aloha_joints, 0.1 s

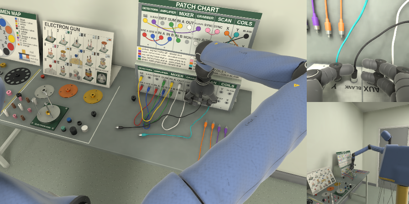R joints 103 38 -123 94 -61 -1 55, 864 -296 911, 17 -3 -98, 0 100 -3, 15, tips 0 -20 159, 15 18 160, -15 18 161. Torso joints 751. Base. Camera 24 -310 1843, 63 19 -75, 29 -96 0
[1.800, 0.667, -2.144, 1.639, -1.059, -0.016, 0.954, 0.10, 0.000, -0.020, 0.159, 0.015, 0.018, 0.160, -0.015, 0.018, 0.161, 0.751, 0.000, 0.000, 0.000]

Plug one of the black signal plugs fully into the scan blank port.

[1.797, 0.660, -2.142, 1.621, -1.057, -0.011, 0.943, 0.10, 0.000, -0.020, 0.159, 0.015, 0.019, 0.161, -0.015, 0.017, 0.161, 0.752, 0.000, 0.000, 0.001]
